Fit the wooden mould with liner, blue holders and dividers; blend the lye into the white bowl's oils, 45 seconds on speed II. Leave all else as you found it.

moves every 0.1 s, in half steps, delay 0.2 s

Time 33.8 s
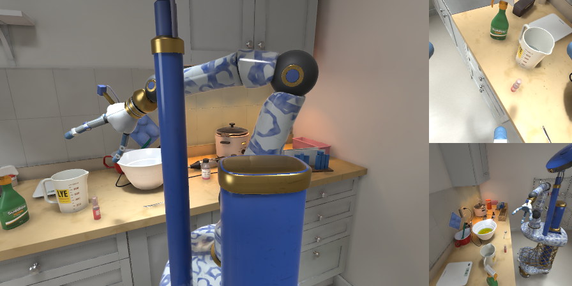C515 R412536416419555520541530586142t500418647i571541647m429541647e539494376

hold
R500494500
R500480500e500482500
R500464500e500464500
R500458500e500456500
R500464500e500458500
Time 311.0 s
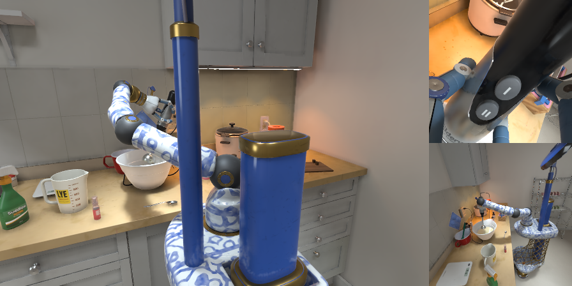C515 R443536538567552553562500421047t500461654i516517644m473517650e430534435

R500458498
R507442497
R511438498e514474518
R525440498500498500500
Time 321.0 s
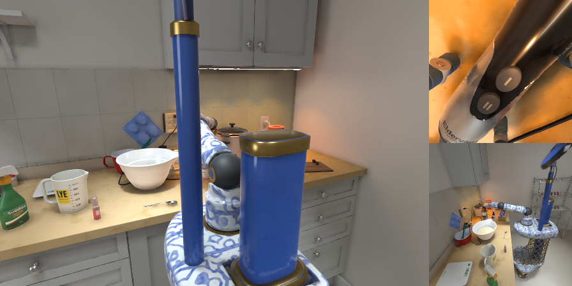C515 R489617575492600504558508419105t500445647i561535646m452528646e478542493

Ri497498500
Ri496498501
hold
Ri497498501
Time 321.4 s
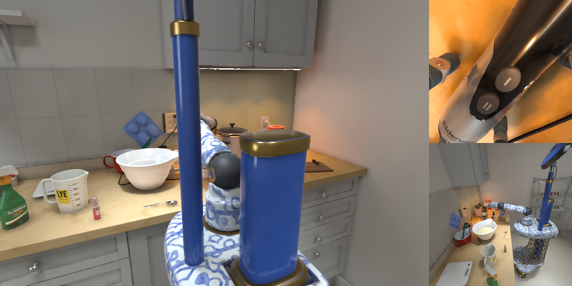C515 R489617575492600504558508419104t500445647i559534646m452528646e478542493

Ri497498501
Ri497498501
Ri497498501
hold
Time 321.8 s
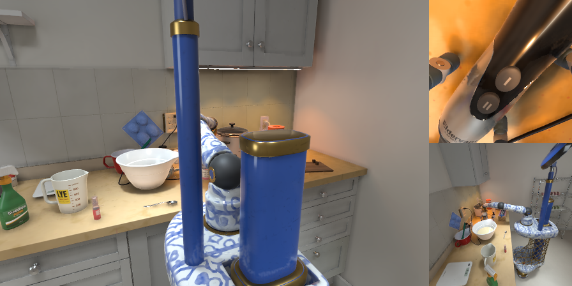C515 R489617575492600504558508419102t500444647i558533646m452528646e478542493

Ri497499500
hold
Ri497499500
hold
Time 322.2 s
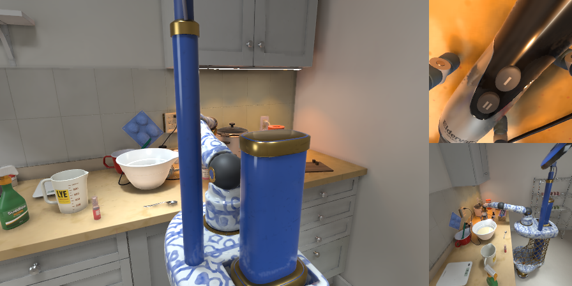C515 R489617575492600504558508419101t500444647i556532647m452528646e478542493

hold
hold
hold
hold
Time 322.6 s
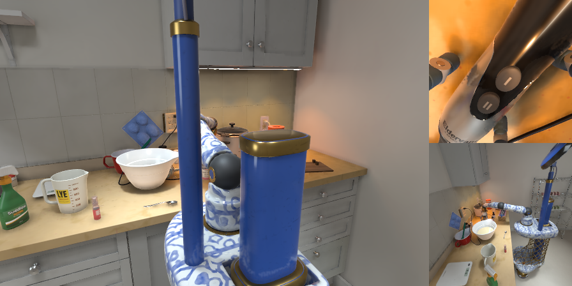C515 R489617575492600504558508419101t500444647i556532647m452528646e478542493

hold
Ri499500500
Ri499500501
Ri500500501
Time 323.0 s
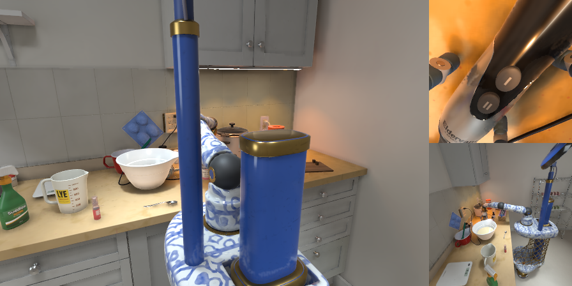C515 R489617575492600504558508419101t500444647i556532647m452528646e478542493

hold
hold
hold
hold
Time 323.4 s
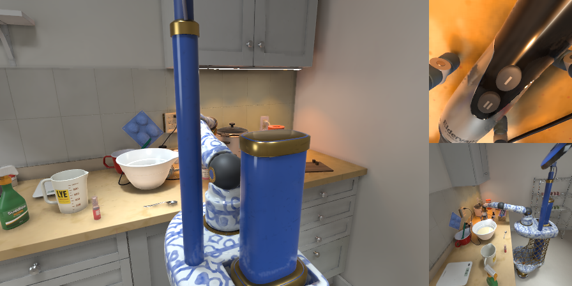C515 R489617575492600504558508419101t500444647i556532647m452528646e478542493

Ri500501500
hold
hold
Ri501501499
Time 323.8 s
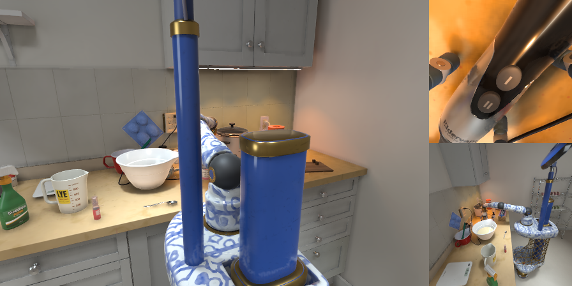C515 R489617575492600504558508419101t500444647i556532647m452528646e478542493

hold
hold
R500488500
R500472500
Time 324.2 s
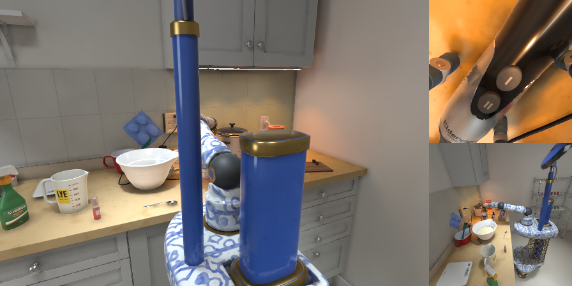C515 R489617575492600504558508419101t500444647i556532646m452528646e478542493

R502458498i499499500
R502452498498500502500i498498500
R502448498i497498500
R503450497i496498500
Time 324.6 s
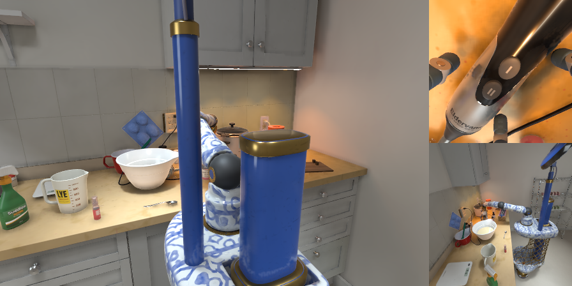C515 R489610574492600504558508419101t500444647i556533646m452528646e479539492

R505438489i496498500
R506424483i496497500
R509410478i496497500
R513404472500498500500e497452477
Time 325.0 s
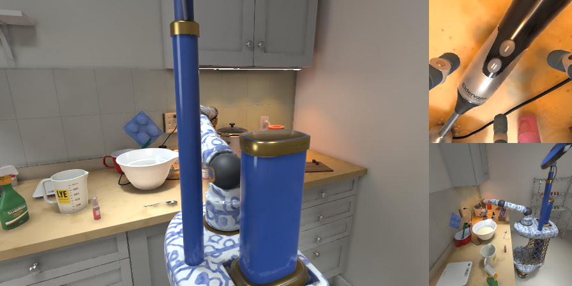C515 R490597573491600503558508419098t500444647i552530646m452528646e480532490

R505406468504496501500e487448466
R494414464508492500500
R486426462511488498500
R478440462513486499500
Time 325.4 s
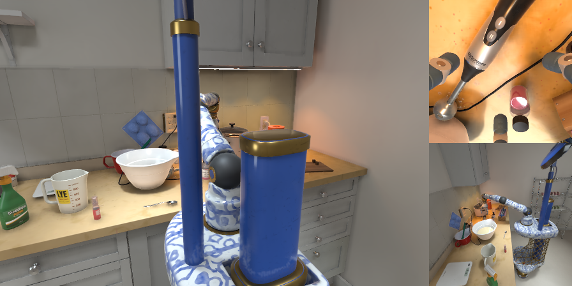C515 R491578567491599506560510421096t500444647i549528646m452528646e478520482

R470450462517482498500
R462454460521478497500
R456458457523476497500
R453460454525476500500
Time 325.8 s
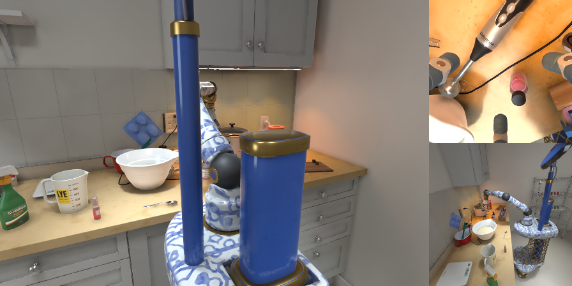C515 R486565559490598516569518430096t500444647i549528646m452528646e471506467

R453460454525476498500e487448407
R455460455525474498500e496454409
R453462456525474498500
R455460457525476498500
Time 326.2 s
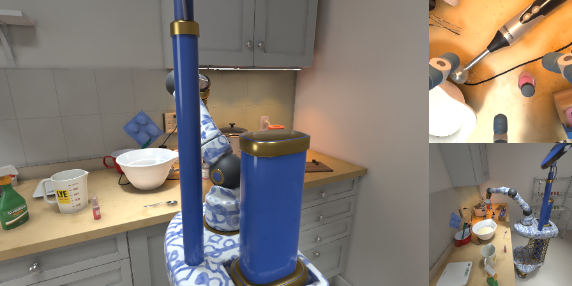C515 R476556550487594533581529449096t500444647i549528646m452528646e468495446

R455460455525476498500
R453462454525474500500i499500500
R451462454525474500500
R453462456525474498500
